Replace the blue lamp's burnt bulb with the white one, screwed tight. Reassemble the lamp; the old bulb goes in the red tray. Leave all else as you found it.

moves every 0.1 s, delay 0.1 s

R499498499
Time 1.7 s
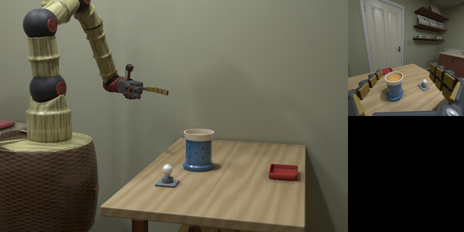C510 R481558729568507427427492432132e407467726

R499501496502502500500
R498505492505504501500
R498510487509507502500
R498514482512510502500
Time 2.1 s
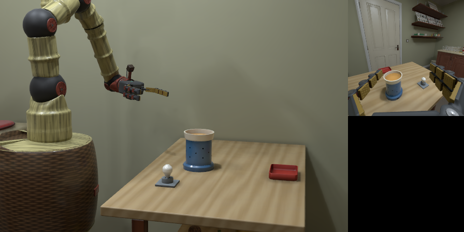C510 R481560727565511425425495434132e407467725

R498517479514512502500
R497518479514512503500
R497517482514512503500
R497516484515512502500
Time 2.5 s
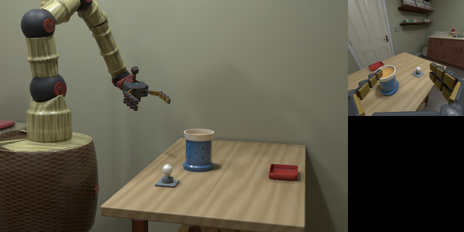C510 R481568718550529419414503448132e410465721

R498515486515512501500
R498514488515513501500
R497513491514513500500
R497513493514512499500
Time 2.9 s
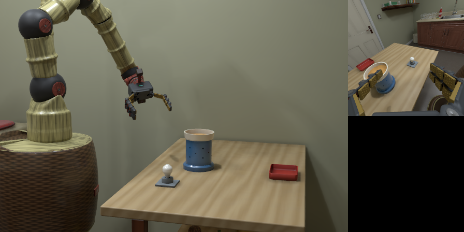C510 R480575713534548419406511467132e412464716

R497513493514512499500
R498512494514512499500
R499511495514513498500
R500510497514513498500
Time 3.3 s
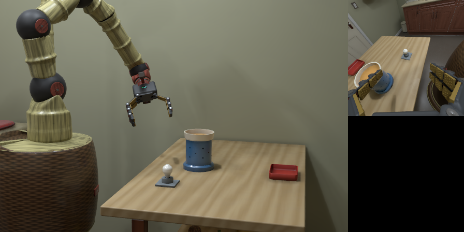C510 R480580711522561424403517486132e413463712

R502509499514512497500
R503507500514512497500
R503506501513513496500
R504506501513513496500
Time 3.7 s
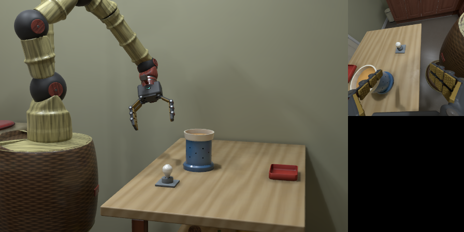C510 R481585711510577437403522512132e414461708

R505505501513513496500
R506504502513513495500
R507503502512513495500
R508502502512513495500
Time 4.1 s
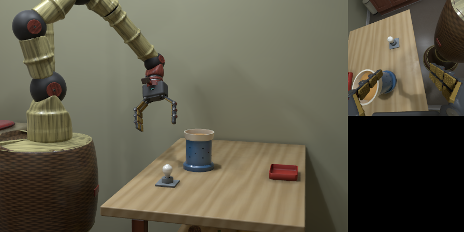C510 R484588712504587451410524535132e414460704

R511500502512513494500
R513498501512513494500
R514496500511513494500
R515495500511513493500
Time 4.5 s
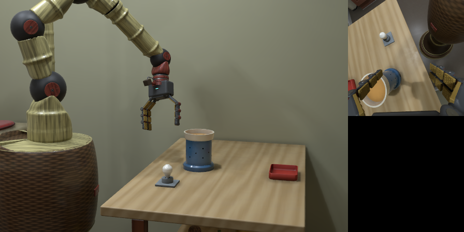C510 R490589713502594466421523557132e414459700

R515495501511514493500
R516495500511514493500
R517494499510514493500
R518492497510513492500
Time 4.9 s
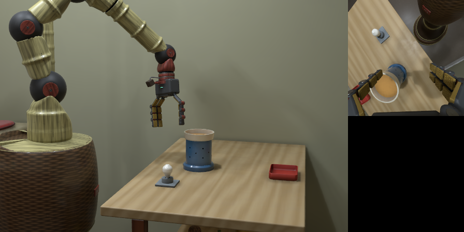C510 R497587714506598481437519576132e413459697

R519490495510513492500
R520488493510514492500
R521487492509514492500
R522487492509514492500
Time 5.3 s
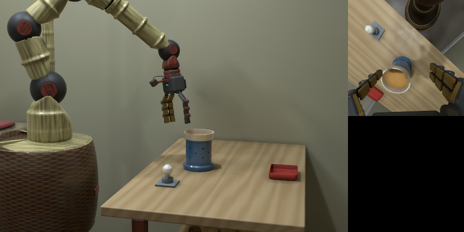C510 R506583712514599493457512589132e411458694

R522487491509514491500
R522486491509514491500
R519488492508512493500
R515490494506509494500
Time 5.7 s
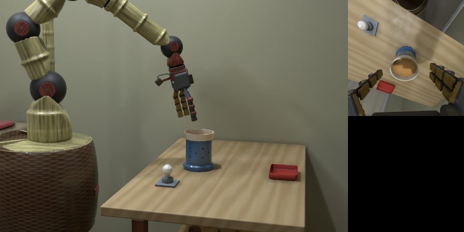C510 R516578709525597502478503598132e410457691

R509494496503506496500
R502496498
hold
hold
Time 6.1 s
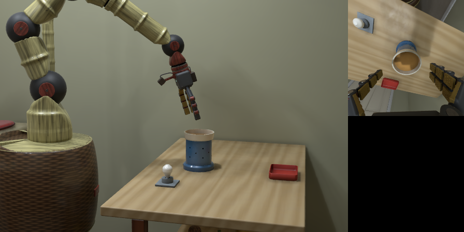C510 R520577707529595504485500599132e410457690

hold
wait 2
R498498498
R497497498
hold
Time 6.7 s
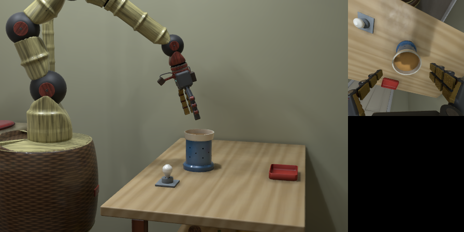C510 R520576707530595504485500599132e410457690

R499498499
hold
R500500499
R500504500
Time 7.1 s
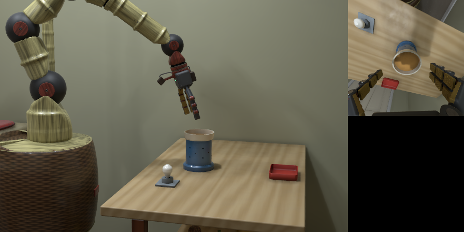C510 R520576707530595504485500599132e410457690

R502510500
R506520501
R509527502501499500500
R510529502
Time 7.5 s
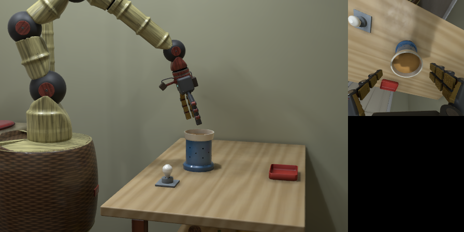C510 R522583708529596504485500599132e414459691

R508525501
R504519501500500499500
R502511500500500499477
R501505499500500499500
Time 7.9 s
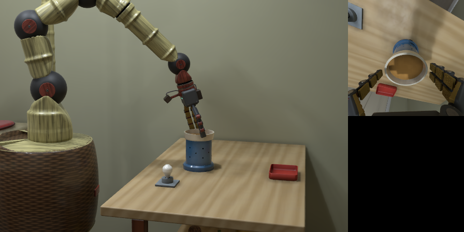C510 R525594709529596505484500599132e422463692

R500501499
hold
hold
R499499499
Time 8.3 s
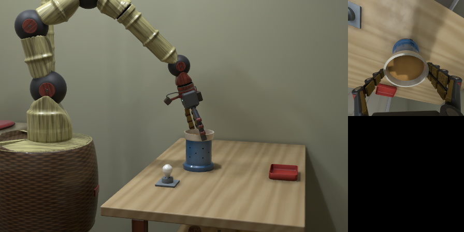C510 R526595709530595505484500599115e423464692

hold
hold
R499499499500500500494
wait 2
R499495499
R499491499
